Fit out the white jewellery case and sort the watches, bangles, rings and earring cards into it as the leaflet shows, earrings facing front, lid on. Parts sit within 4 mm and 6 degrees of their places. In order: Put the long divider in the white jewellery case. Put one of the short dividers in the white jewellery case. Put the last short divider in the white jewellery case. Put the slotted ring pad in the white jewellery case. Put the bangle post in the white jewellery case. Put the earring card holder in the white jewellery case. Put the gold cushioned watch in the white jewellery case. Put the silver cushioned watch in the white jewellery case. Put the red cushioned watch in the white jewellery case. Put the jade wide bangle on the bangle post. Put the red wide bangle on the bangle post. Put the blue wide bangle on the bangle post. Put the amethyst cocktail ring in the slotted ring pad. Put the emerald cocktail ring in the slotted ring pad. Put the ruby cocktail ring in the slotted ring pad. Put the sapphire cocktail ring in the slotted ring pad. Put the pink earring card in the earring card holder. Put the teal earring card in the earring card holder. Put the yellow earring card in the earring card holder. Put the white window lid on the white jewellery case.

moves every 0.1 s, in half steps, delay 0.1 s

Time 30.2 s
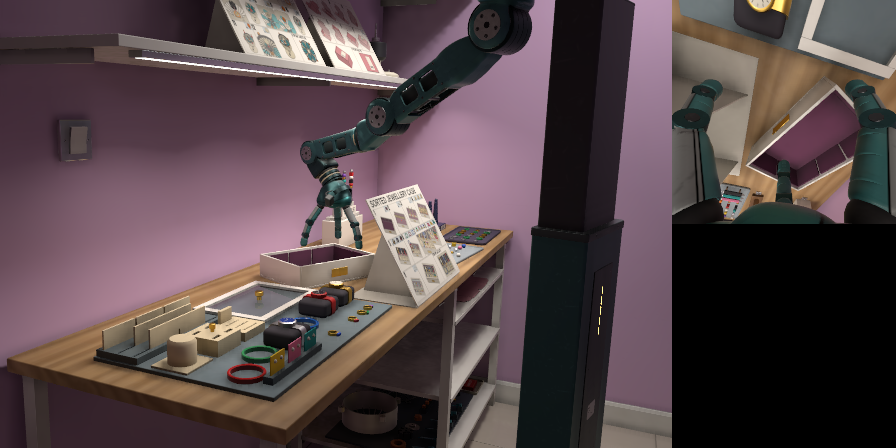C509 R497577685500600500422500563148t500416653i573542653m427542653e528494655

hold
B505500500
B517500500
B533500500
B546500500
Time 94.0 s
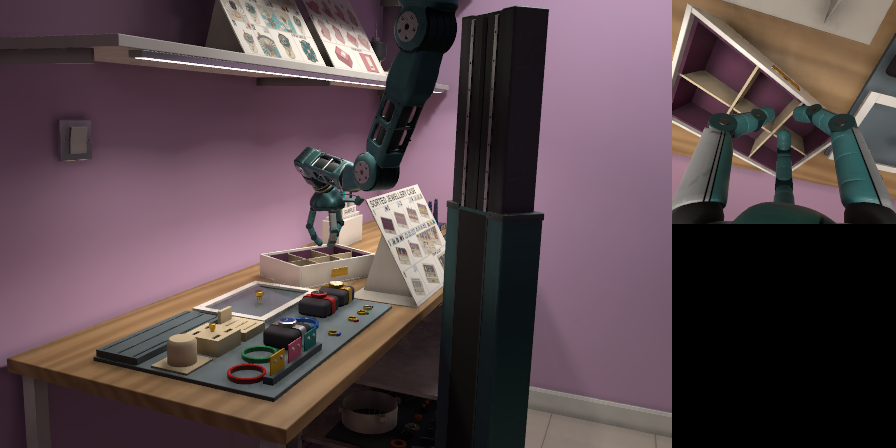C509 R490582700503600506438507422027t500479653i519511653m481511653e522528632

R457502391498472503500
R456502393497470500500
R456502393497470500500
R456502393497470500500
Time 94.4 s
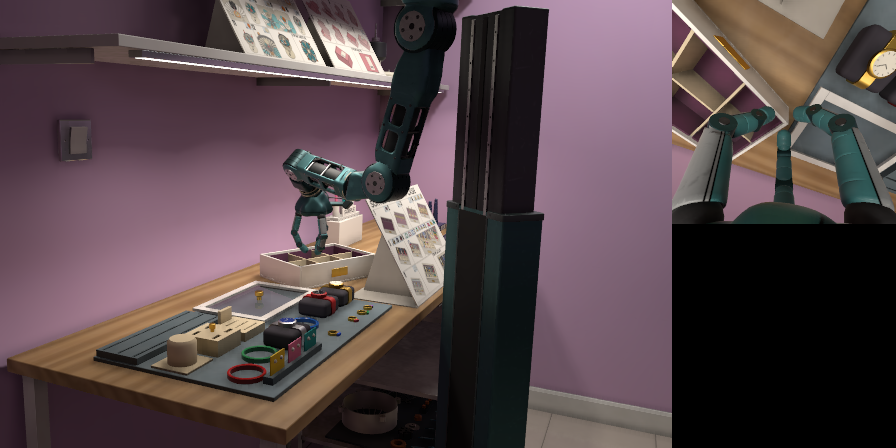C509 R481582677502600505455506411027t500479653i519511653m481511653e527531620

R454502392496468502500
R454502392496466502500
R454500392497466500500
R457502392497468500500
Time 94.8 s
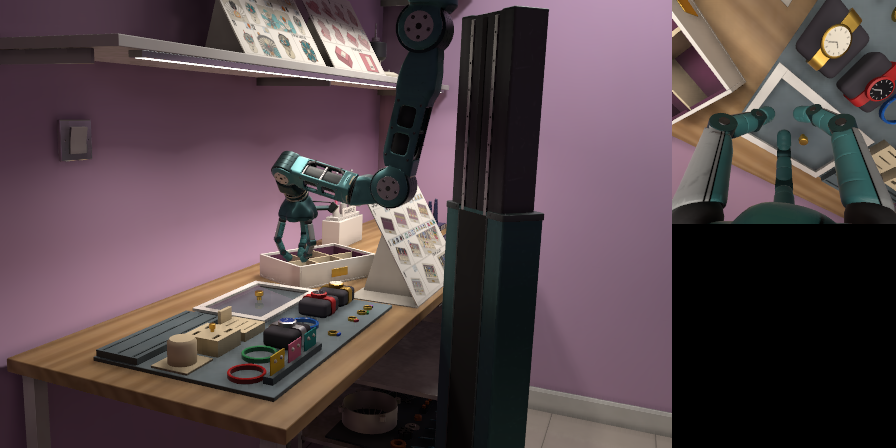C509 R472582655500600505477505403027t500479653i519511653m481511653e530532614

R454502392497468500500
R454502392496468499500
R454500392496468499500
R453500391497466500500
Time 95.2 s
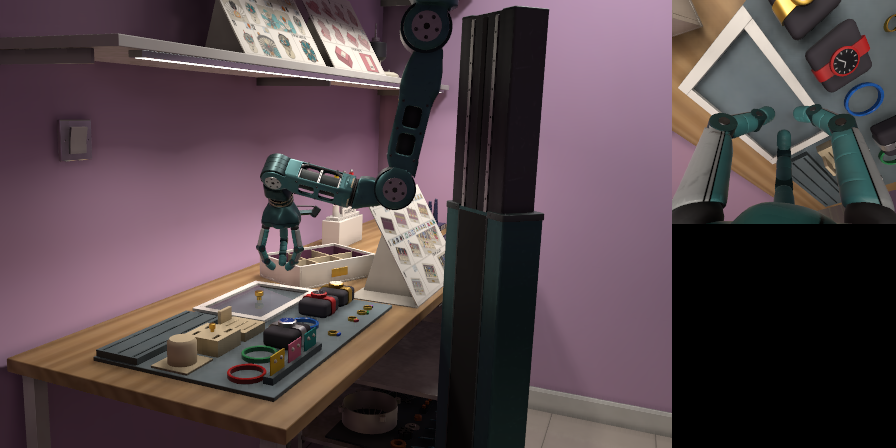C509 R463582632500600504500504400027t500479653i519511653m481511653e527532610

R453500391497468500500
R454500392497468500500
R454502392496470499500
R454502392496470499500
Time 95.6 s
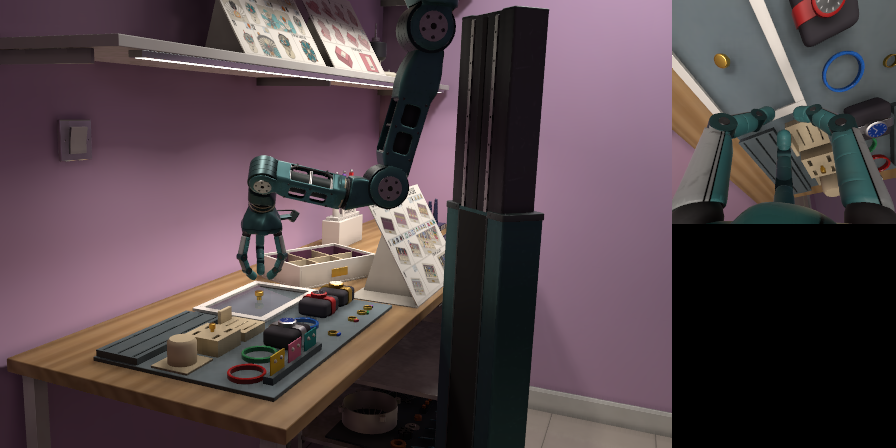C509 R453582609500600503524503403027t500479653i519511653m481511653e520530605

R454500392497472500500
R456498393497472500500
R456498393497474500500
R458500394497476500500
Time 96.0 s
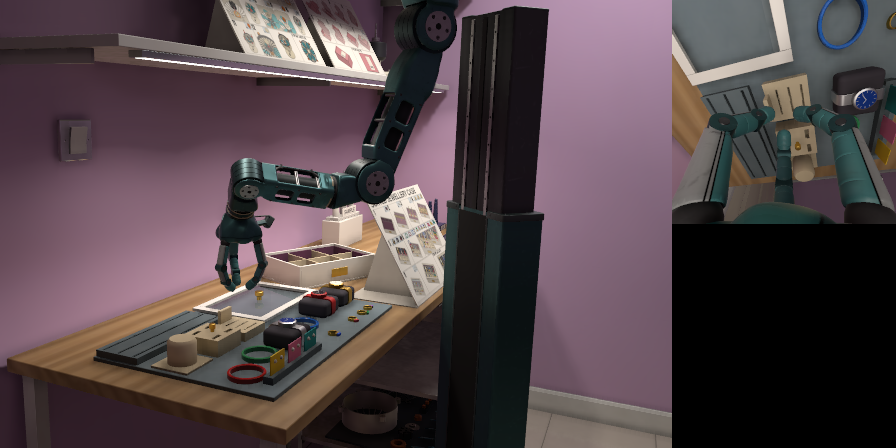C509 R445582589500600502541502409027t500479653i519511653m481511653e513527598

R462510408497480500500
R470524427497484500500
R481538455498488499500
R492546481500490500500
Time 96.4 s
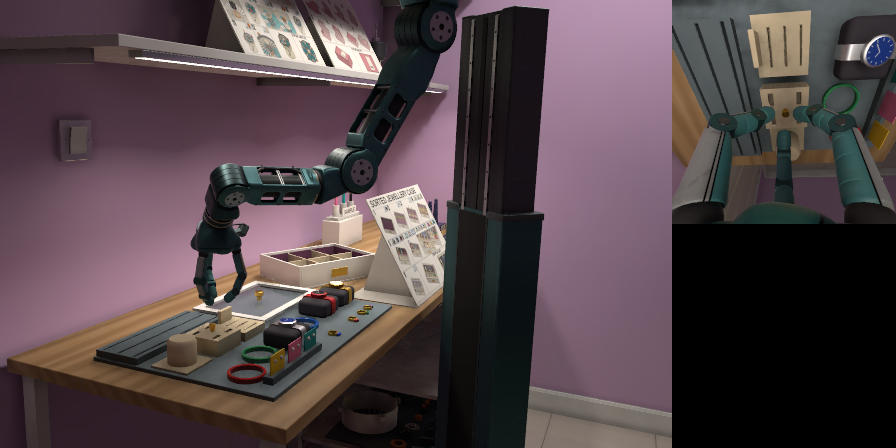C509 R436586569500600501555500416027t500479653i519511653m481511653e501519586

R500536497499494502500
hold
hold
hold
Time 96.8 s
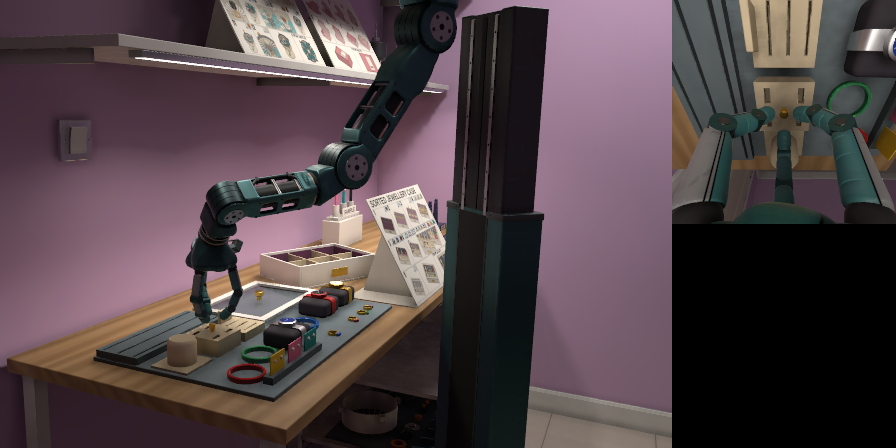C509 R436592568500600500558500419027t500479653i519511653m481511653e501518586

hold
R498514499
R497526498
R498528499
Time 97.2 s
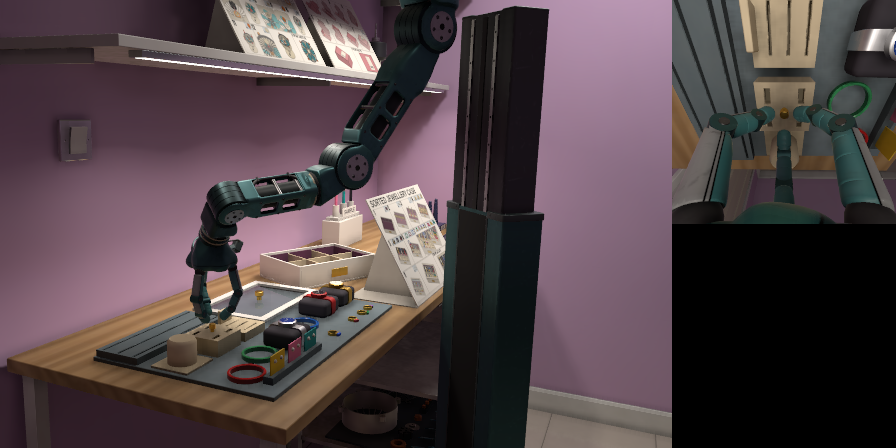C509 R436593567500600500558500418027t500479653i519511653m481511653e500518585

R500522500
R500512500
hold
hold
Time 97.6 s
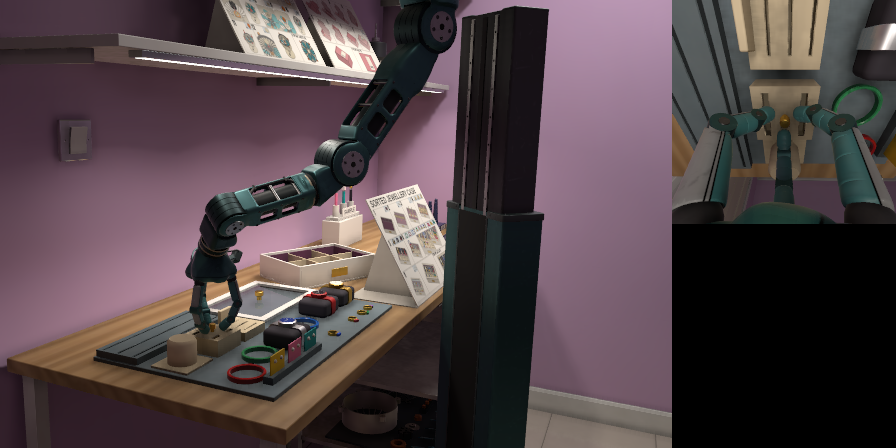C509 R435597567500600500558500418027t500479653i519511653m481511653e499517585

Rt500503500i497498500m503498500
Rt500505500i495497500m505497500
Rt500505500m505497500
Rt500505500i495497500m506497500
Rt500505500i495497500m506497500
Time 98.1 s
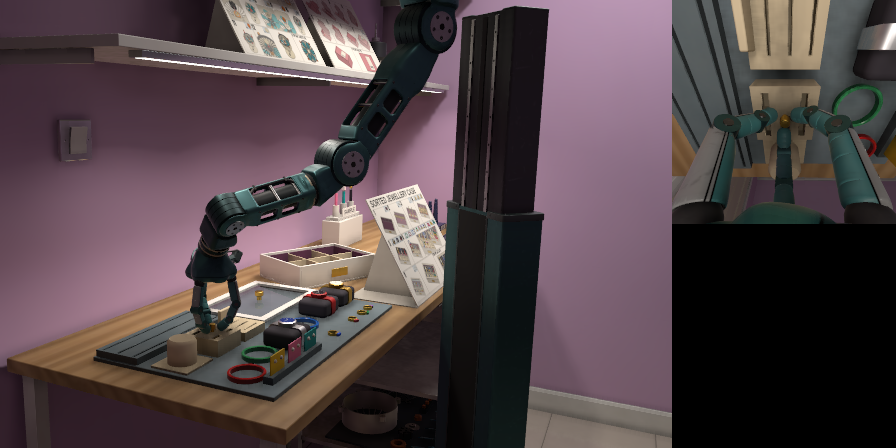C509 R435597567500600500558500418017t500483653i514508653m485509653e499517585

Rt500505500i495497499m506497499
Rt500505500m506497499
Rt500502499i496498498m504498498
Rt500506497i491495495m509495495
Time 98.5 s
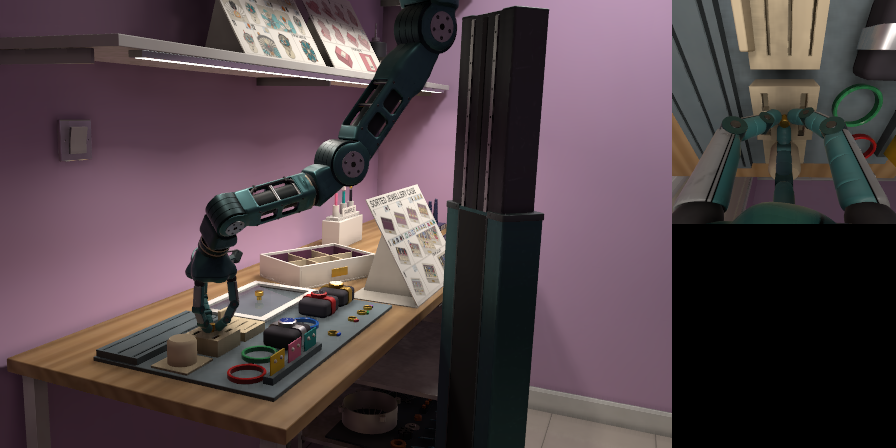C509 R435597567500600500558500418009t500488653i512507653m489506654e499517585

Rt500509495i486492492m514492492
Rt500508496i488493494m511494494
Rt500507496i489494494m511494494
hold
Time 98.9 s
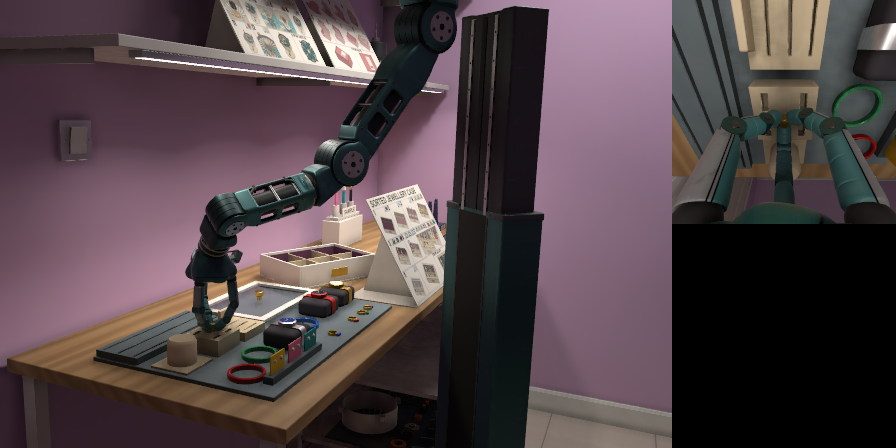C509 R436597567500600500558500418008t500488652i511506653m490506653e499517585

hold
R500494500
R500482500t500508496i488493493m512493493e500482500
R500468500e498462499
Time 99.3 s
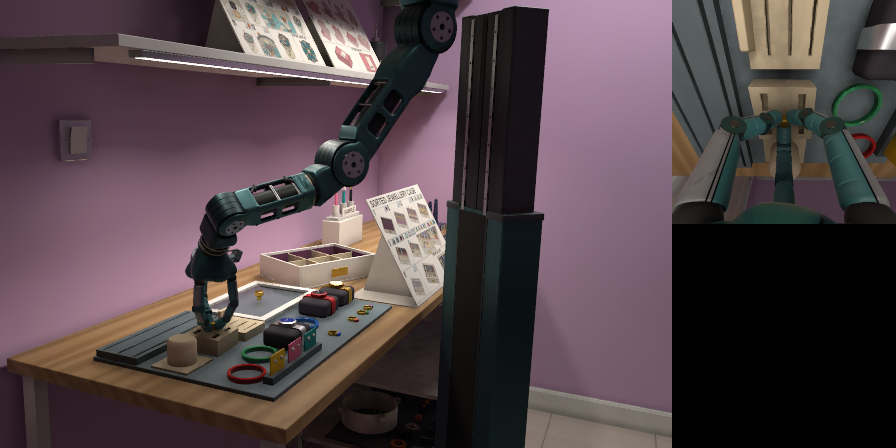C509 R436596567500600500558500418007t500488652i511506653m490506653e499516585

R500458500e497452498
R503464500e498460499
R500478500t500508496e500476500
R500492500i487493492m513493492
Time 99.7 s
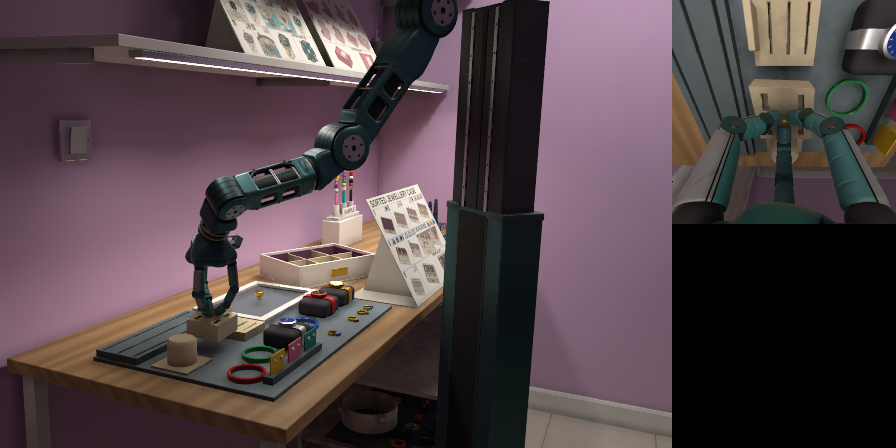C509 R436589567500600500558500418007t500488652i511506653m490506653e499508585

Rt500509495
hold
Rm513493492
Ri487492492m513492492
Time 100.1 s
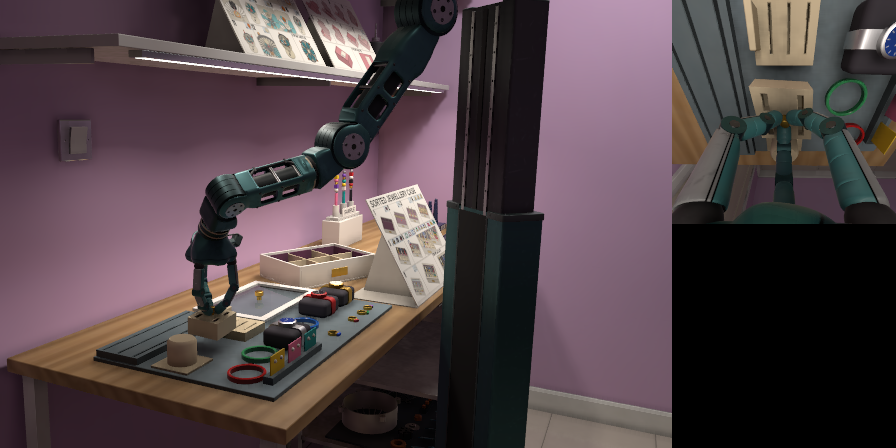C509 R436589567500600500558500418006t500489652i510506652m490506653e499508585

R502484501
R502462504500502500500
R507442520500504500500
R517432543500506500500
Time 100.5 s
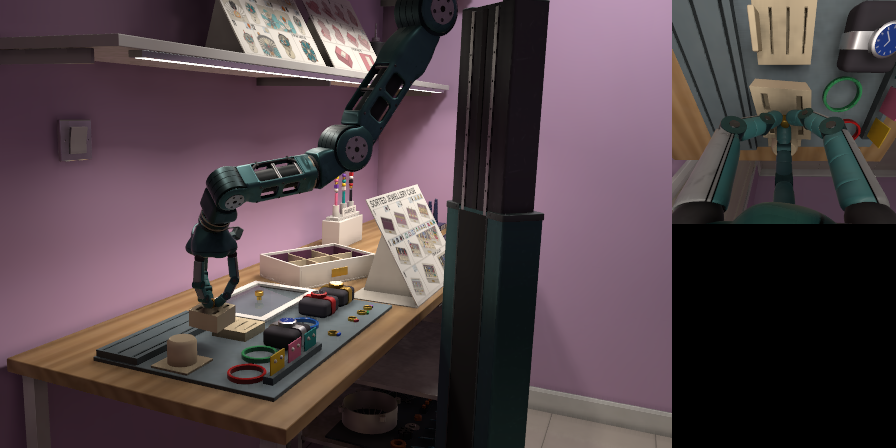C509 R436582569500600500557500418006t500489652i510506652m490505652e502511587

R528442569498506499500
R536466591500506497500
R541488604501508498500
R541498607501508498500
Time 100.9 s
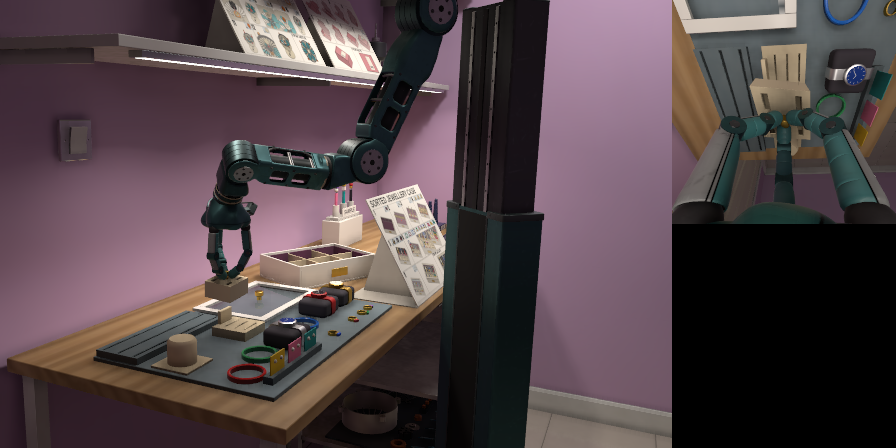C509 R443573586500600499553500415006t500489651i510506652m491505652e513518598

R540500606501508498500
R541500604503508500500
R541500604502510501500
R542500606500510500500
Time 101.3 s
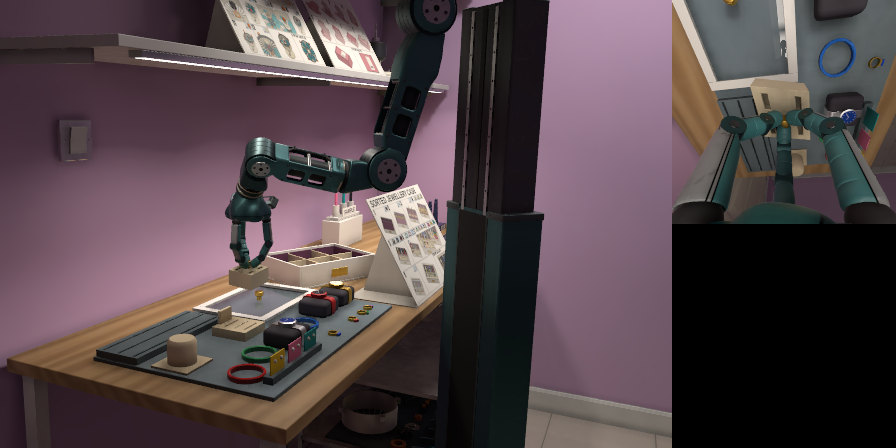C509 R452573608500600500547500412006t500489651i510506652m491505652e524522607

R540500606500510500500
R541500604503510500500
R541500604503510500500
R541500604503510500500
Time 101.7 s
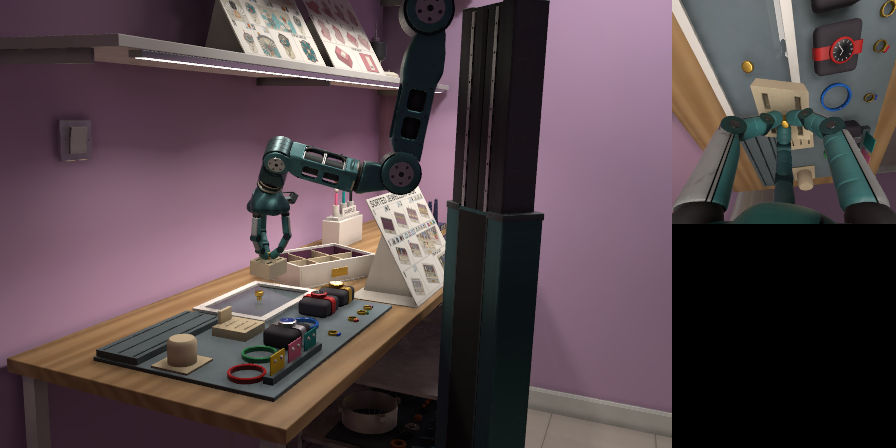C509 R459573628500600499541499409006t500489651i510506652m491505652e531523610

R541500604502510501500
R541500604500510500500
R540500606501510498500
R540500606503510500500
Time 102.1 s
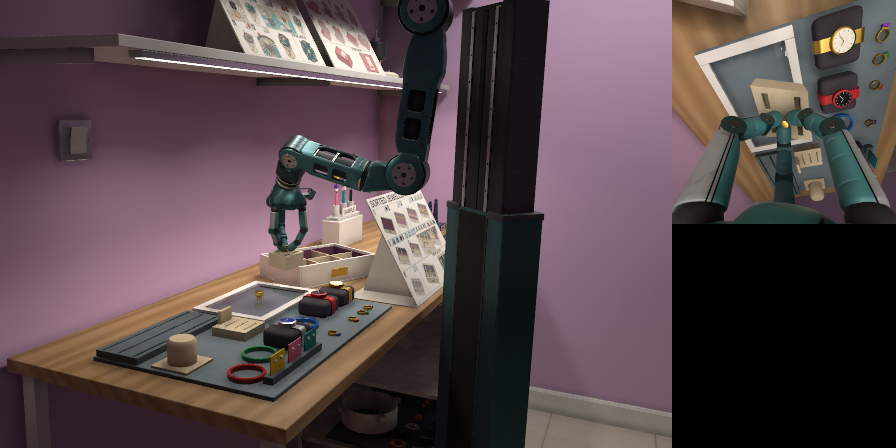C509 R469573653500600499534499406006t500489651i510506652m491505652e536524613

R541500604503510500500
R541498604503510500500
R540498606503508500500
R540500606502508501500
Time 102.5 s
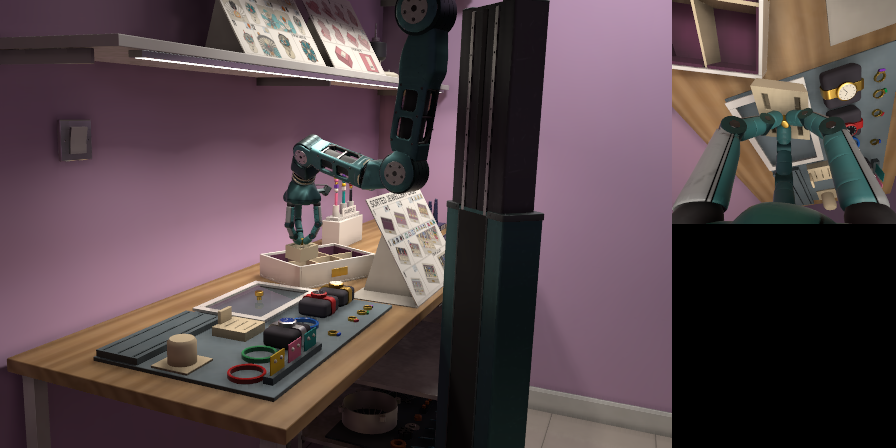C509 R478573675500600500527500404005t500489651i510506652m491505652e534524617

R540500606502508501500
R541500604501508498500
R539498603501508498500
R539498603503508500500
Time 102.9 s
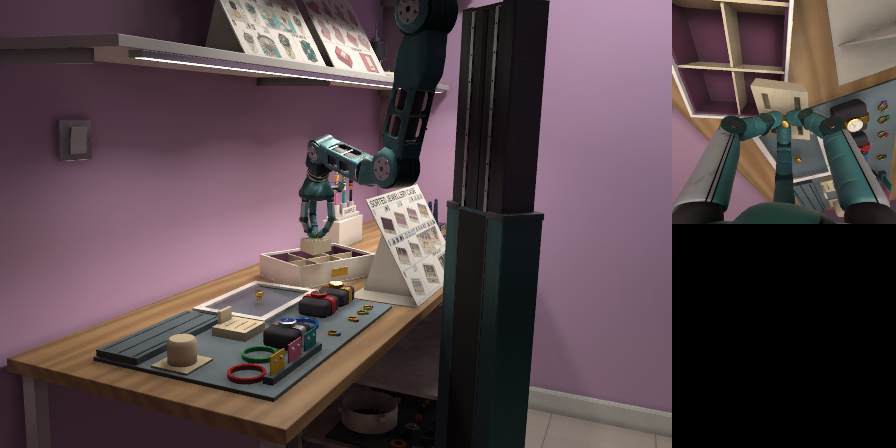C509 R485573694500600499522499403005t500489651i510506652m491505652e531522624

R537504594503508500500
R532516577
R519528550500504500500
R509540525
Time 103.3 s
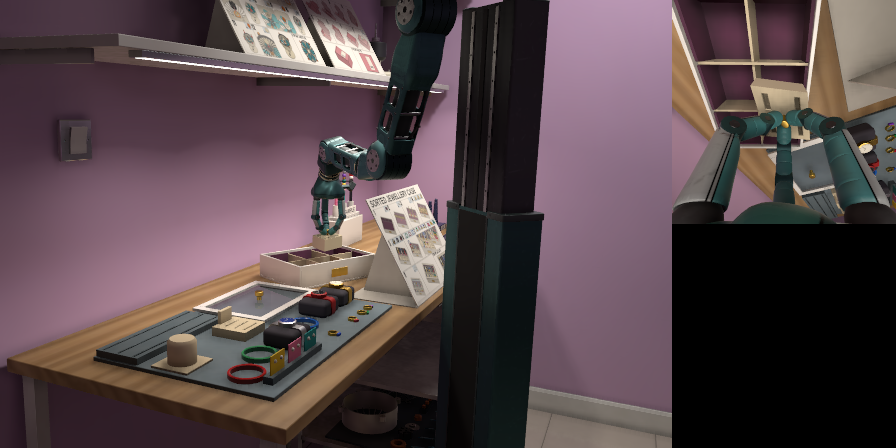C509 R493576713500600500518500402005t500489651i510506652m491505652e527519636

R502534507
hold
hold
R500500497
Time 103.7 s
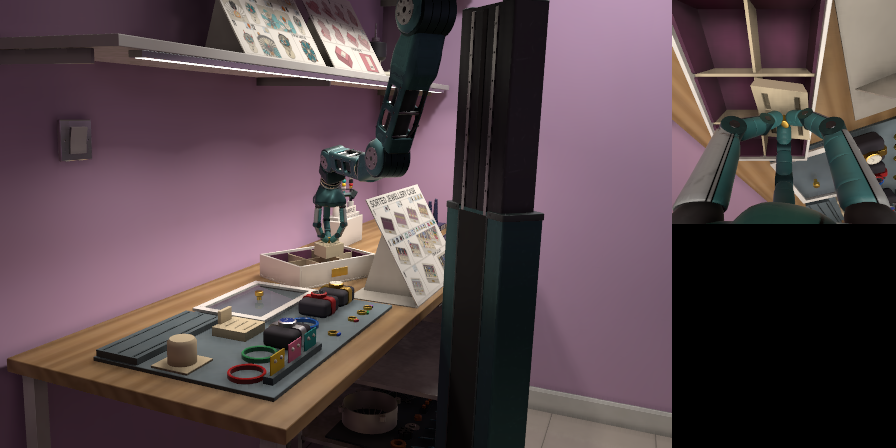C509 R493581715500600500517500401005t500489651i510506652m491505652e527518639

hold
Rt500509496i487492493m514493492
hold
hold
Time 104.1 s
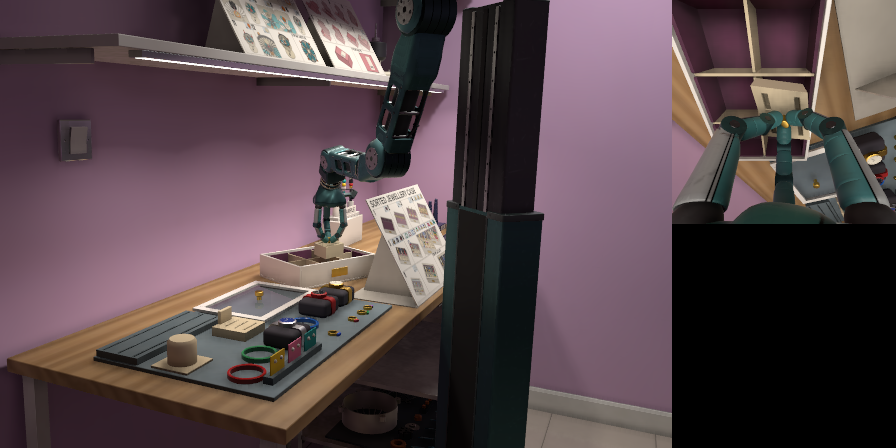C509 R493581714500600500517500401005t500489651i510506652m491505652e527518639

hold
R498504499507504498500
R497506498515506497500
R496504492521504496500i487491492
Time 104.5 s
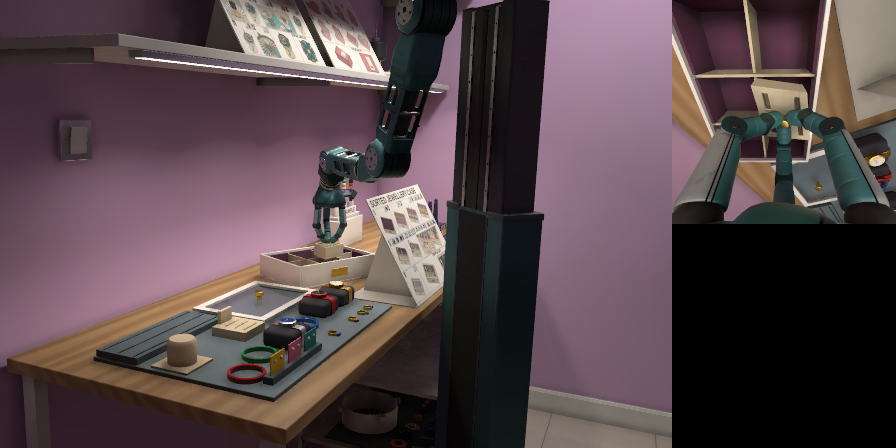C509 R493582714501600503515503401005t500489652i510506652m491505652e527518638

R497500490524502498500
R499504492516500499500
R501510496
R501510498
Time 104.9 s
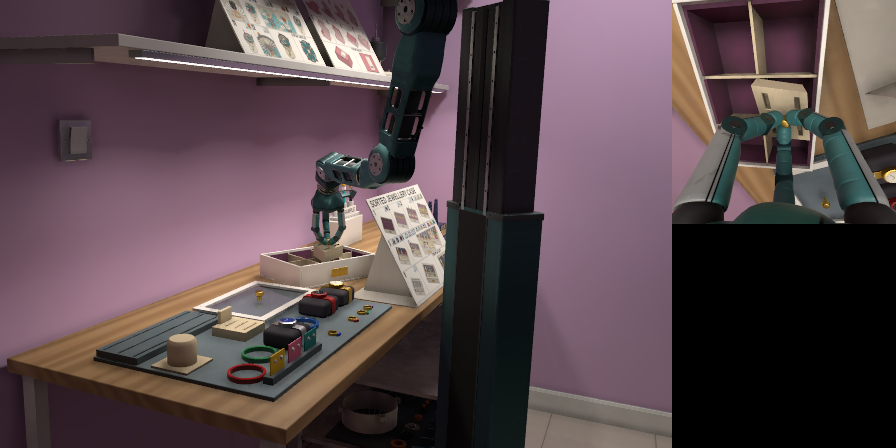C509 R493583713503599516514515402005t500489652i510506652m491505652e529521632

R500508497500500500500
R499504494
R499502492
R500502493497500500500
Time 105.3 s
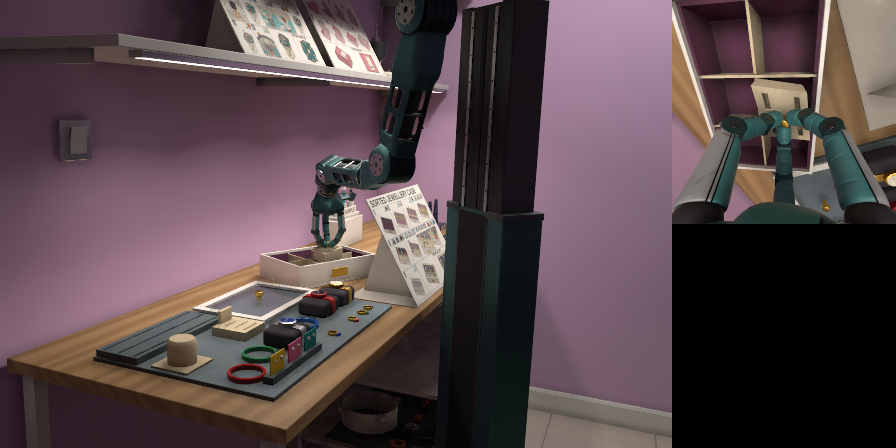C509 R493584712503599516514515402005t500489652i510506652m491505652e529521631

R500502497494500501500
R501504506489500501500
R500508510484500501500
R500510510482500501500
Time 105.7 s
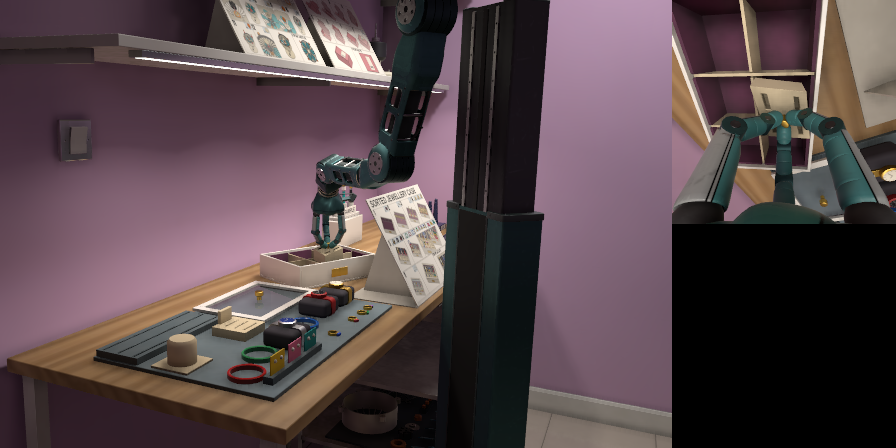C509 R493585712502600508515508401005t500489652i510506652m491505652e528520634

R500510510482500501500
R500510510484498501500
R501510508489498501500
R501514506
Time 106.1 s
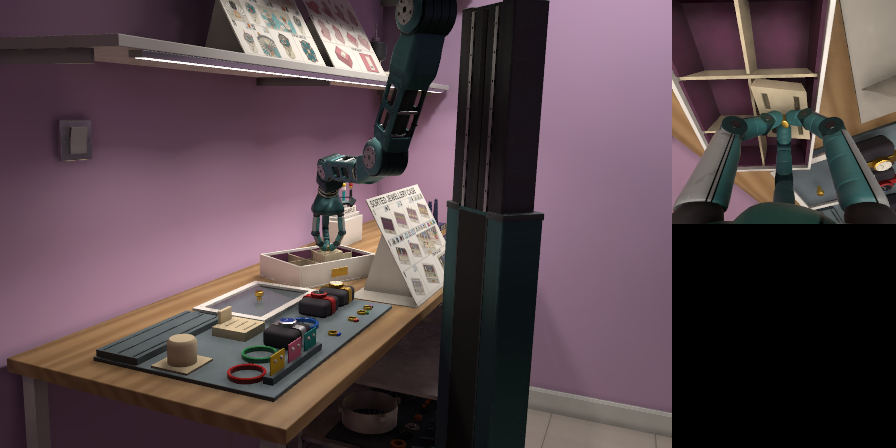C509 R493588714502600497515497401005t500489652i510506652m491505652e525517641

R499518504
R499520502500498500500
R500522500
R500524500
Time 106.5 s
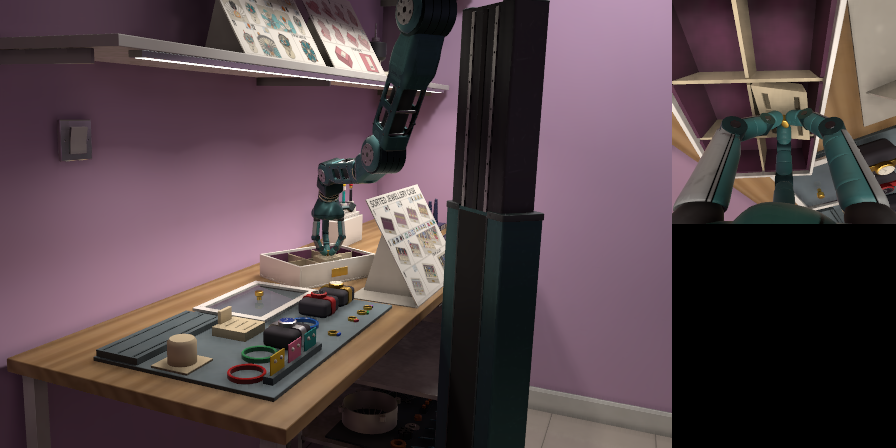C509 R493592715501600496516496401005t500489652i510506652m491505652e525516643

R500524500i487491492m514493492
R500524500i487491492m514493492
R500520500i487491492m514493492
R500512500i487491492m514493492
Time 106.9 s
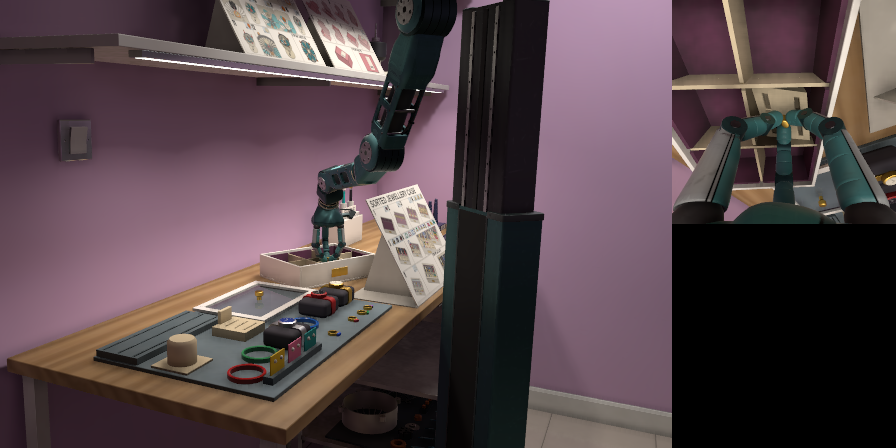C509 R493597715501600496516496401005t500489652i510506652m491505652e524515645

Ri487491492m514493492
Ri487491492m514493492
Ri487491492m514493492
R500500500t500507497i490493494m510495494
Rt500502499i496498498m504498498
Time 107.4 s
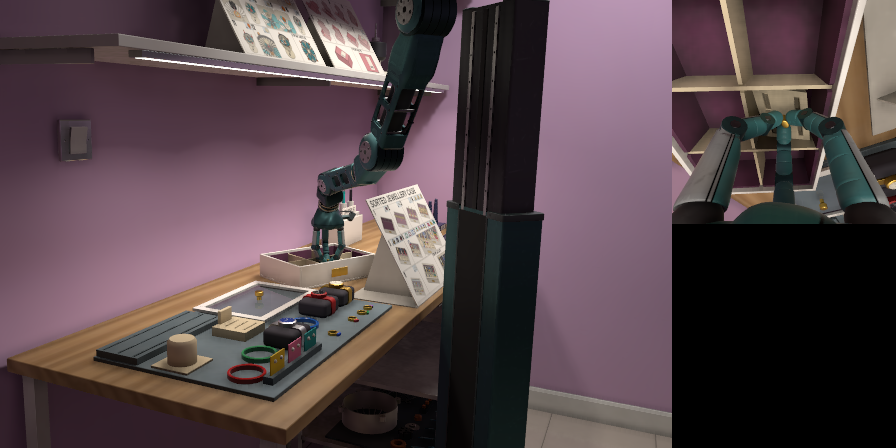C509 R493598715501600496516496401005t500489652i510506652m491505652e524515645

Rt500499500i501500500m499500500
Rt500499500i501501500
Rt500498500i501501500m499501500
Rt500498500i502501500m498501500
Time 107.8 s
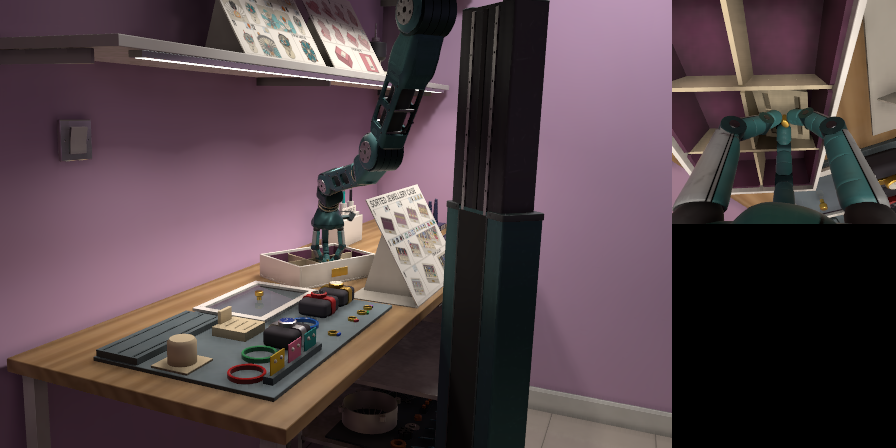C509 R493598715501600496516496401009t500487652i512507653m489506653e524515645

Rt500495500i504503500m495503500
hold
hold
hold
Rt500499500
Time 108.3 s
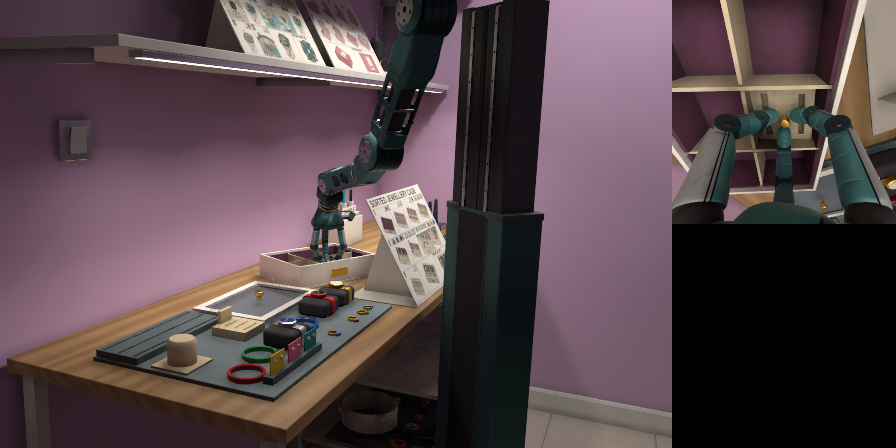C509 R493598715501600496516496401020t500482652i516509653m484509653e524515645

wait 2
R500476500t500495500i504502499m496503499
R498450499t500489500i509505499m491505499
R496432489500494500500t500484500i513508500m486508500
R489430471500488500500t500483500i516509500m484509500
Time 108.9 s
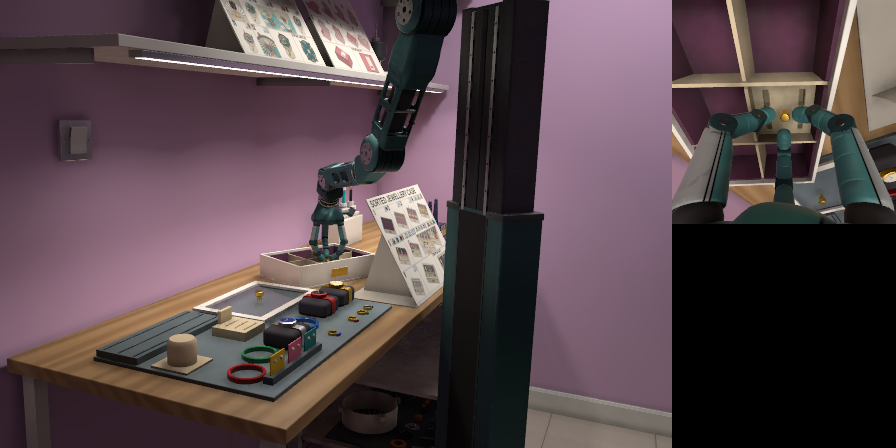C509 R492591715501600497516496401033t500475652i521512652m479512652e525517642

R478448443500482500500t500482500i517510500m483510500
R468472417500480500500t500485500i514508500m486508500
R460488401500476500500
R456494396500474500500i505503500
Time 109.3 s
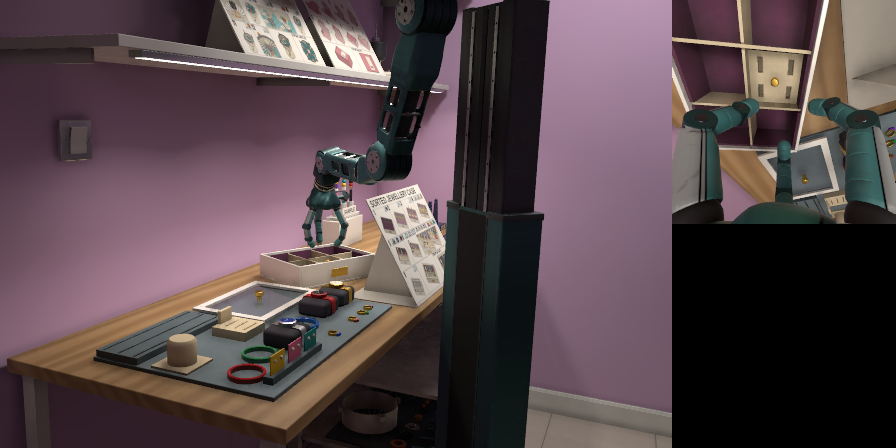C509 R487581702501600498529497404075t500454652i539523652m461523652e529521629

R455496395497472500500
R455496395497470500500
R456494396499470502500
R456496396499470502500
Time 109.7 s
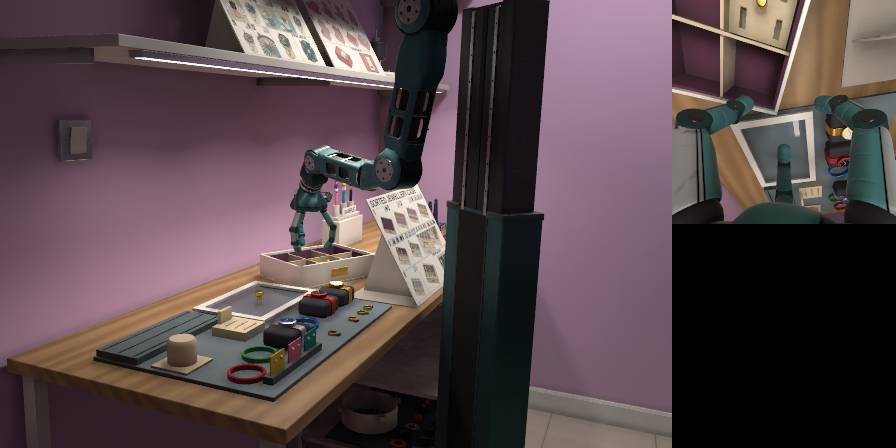C509 R478580679502600498549497413080t500451652i542524652m458524652e533523618

R456496396499468502500
R455496395499466502500
R455494395499466502500
R456494396499466502500
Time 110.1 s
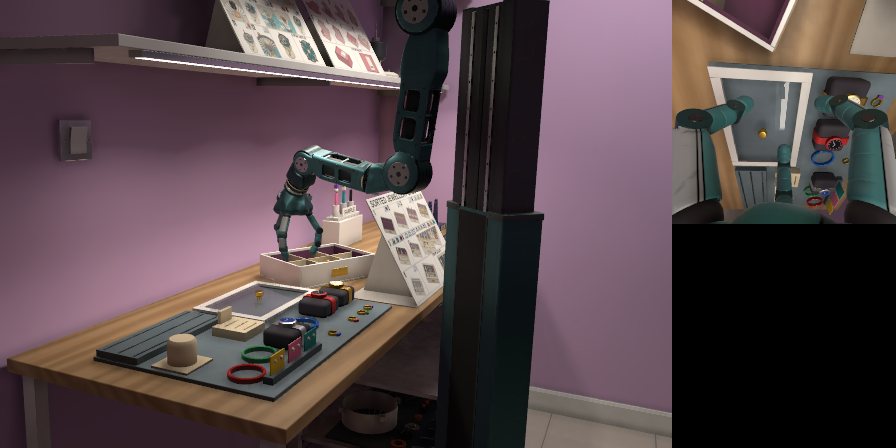C509 R468579657502600499568498426081t500451652i542524652m458524652e537524613

R456494396499466502500
R456496396497466500500
R455496395497464500500
R455494395499464502500
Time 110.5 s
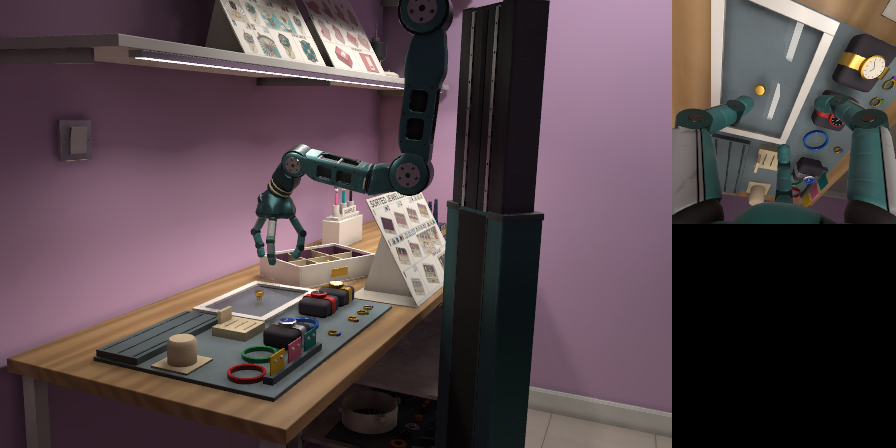C509 R461578638502600500582498443081t500451652i542524652m458524652e538524612

R454494396499466502500
R455496395499466502500
R455494395499466502500
R455494395499466502500
